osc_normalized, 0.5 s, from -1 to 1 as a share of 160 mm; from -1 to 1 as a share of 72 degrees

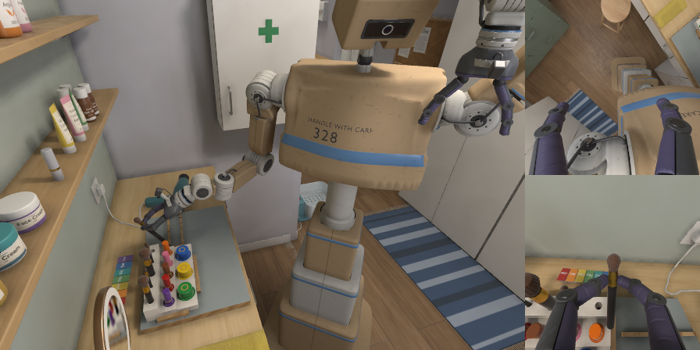R 331 -590 964, 50 -70 -51, -79 -60 5, 9, tips 0 -13 146, 0 13 146. L 169 227 1387, 0 0 -100, 0 -100 0, 126, tips 0 75 146, 0 -74 147. Base. Camera 844 52 1620, -78 -32 -54, -38 93 -1

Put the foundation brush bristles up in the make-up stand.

[0.080, 0.133, 0.040, -0.236, -0.233, 0.031, 1.00, 0.000, 0.000, 0.000, 0.000, 0.000, 0.000, 0.002, 0.005, -0.001, 0.000, 0.000, 0.000, -1.00, 0.000, 0.000, 0.000, 0.000, 0.000, 0.000, 0.000, 0.000, 0.000]
